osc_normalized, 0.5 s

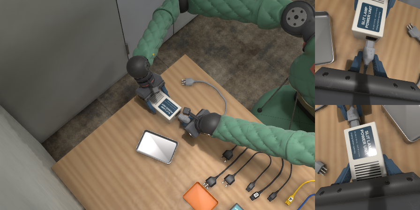R 700 -358 31, -9 50 -86, 98 18 0, 75. L 662 -221 36, 9 -54 -84, -99 -17 0, 29. Camera 1048 174 1506, -21 -33 -92, -80 60 -3

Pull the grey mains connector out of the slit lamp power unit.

[-0.001, -0.005, 0.006, 0.000, 0.000, -0.001, -0.18, -0.003, 0.010, 0.003, 0.000, 0.000, -0.001, 0.99]
